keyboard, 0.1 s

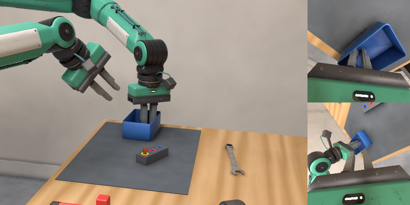R -97 276 1022, 55 70 45, -54 71 -45, 22. L -3 408 1147, -1 100 0, -91 -1 -42, 13. Camera 424, 1 28 96, 100 -3 0

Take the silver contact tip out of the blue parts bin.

L> x13
